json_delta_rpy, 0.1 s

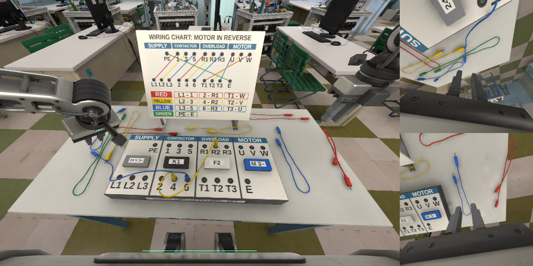R 411 -398 216, 0 0 -100, 1 -100 0, 21. L 378 340 153, 11 55 -83, -75 59 29, 21. Base. Head 0 50. Camera 117 0 494, 64 0 -77, 0 -100 0

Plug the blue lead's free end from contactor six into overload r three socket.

{"left": {"position": {"x": 3.4, "y": 14.5, "z": -14.1}, "rotation": {"roll": 0.6, "pitch": -4.5, "yaw": 1.6}}}
